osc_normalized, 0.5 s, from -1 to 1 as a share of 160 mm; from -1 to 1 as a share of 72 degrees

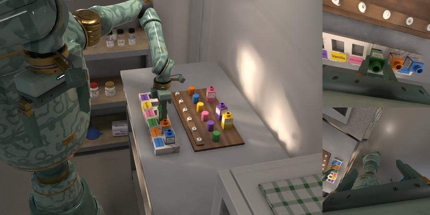R 408 -202 500, 0 0 -100, 0 -100 0, 110. L 253 398 86, 0 -1 -100, 71 -70 1, 35. Base. Camera 822 -502 879, -44 68 -59, 84 54 0

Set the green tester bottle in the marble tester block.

[0.000, 0.000, 0.000, 0.000, 0.000, 0.000, -1.00, -0.001, -0.004, -0.158, 0.000, 0.000, 0.000, 0.49, 0.000, 0.000, 0.000]
